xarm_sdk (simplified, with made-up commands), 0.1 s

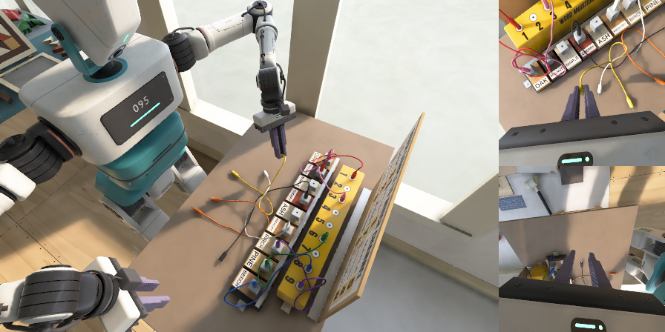R 400 -297 171, 7 26 -96, -97 26 0, 33. L 418 247 97, 28 -15 -95, -46 -89 0, 11. Base. Camera 655 -271 788, -35 49 -80, 84 53 -4
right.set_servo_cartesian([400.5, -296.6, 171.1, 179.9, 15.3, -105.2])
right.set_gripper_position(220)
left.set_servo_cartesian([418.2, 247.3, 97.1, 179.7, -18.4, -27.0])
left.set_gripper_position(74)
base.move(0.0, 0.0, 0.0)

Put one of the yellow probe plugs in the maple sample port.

right.set_servo_cartesian([400.4, -296.6, 171.0, 179.9, 15.2, -105.2])
left.set_servo_cartesian([458.1, 243.9, 111.6, 179.8, -34.1, -26.0])
left.set_gripper_position(3)
